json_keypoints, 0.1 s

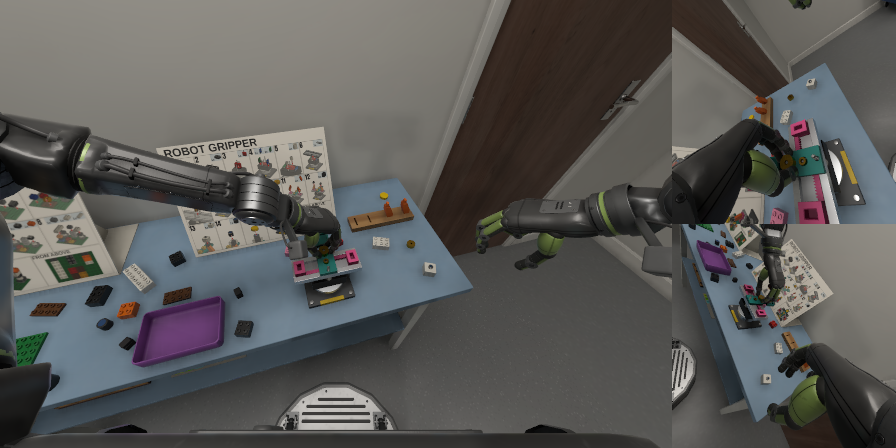R 343 -302 1042, 1 0 -100, 64 77 0, 48, tips 15 16 124, 24 78 125, 7 78 126, -10 40 66, -21 39 59. L 419 29 948, 1 1 -100, -53 85 1, 14, tips 20 -33 124, 24 -63 126, 5 -62 125, -10 -40 59, -21 -40 53. Base. Head 0 49. Camera 101 -1 1402, 66 0 -75, 0 -100 0
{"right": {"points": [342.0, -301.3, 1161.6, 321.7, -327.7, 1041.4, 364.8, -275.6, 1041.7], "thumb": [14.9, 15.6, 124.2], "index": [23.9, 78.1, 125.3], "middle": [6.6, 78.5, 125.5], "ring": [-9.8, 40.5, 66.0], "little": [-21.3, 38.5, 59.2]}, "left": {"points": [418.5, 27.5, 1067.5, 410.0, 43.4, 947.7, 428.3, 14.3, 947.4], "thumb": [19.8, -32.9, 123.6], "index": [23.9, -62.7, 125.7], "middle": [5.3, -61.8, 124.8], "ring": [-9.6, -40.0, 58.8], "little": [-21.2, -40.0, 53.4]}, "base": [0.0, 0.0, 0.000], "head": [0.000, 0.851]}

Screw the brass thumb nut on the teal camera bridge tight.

{"right": {"points": [341.8, -302.0, 1161.5, 321.4, -328.4, 1041.4, 364.5, -276.3, 1041.6], "thumb": [14.9, 15.8, 124.2], "index": [24.0, 77.9, 125.2], "middle": [6.6, 78.3, 125.5], "ring": [-9.8, 40.5, 66.2], "little": [-20.6, 38.7, 58.8]}, "left": {"points": [417.5, 28.1, 1067.6, 414.8, 38.0, 947.6, 421.7, 18.9, 947.6], "thumb": [13.8, -49.9, 116.6], "index": [21.6, -48.1, 120.7], "middle": [6.3, -53.8, 120.8], "ring": [-9.6, -40.9, 57.4], "little": [-21.1, -40.9, 52.0]}, "base": [-0.1, 0.1, 0.000], "head": [-0.002, 0.850]}
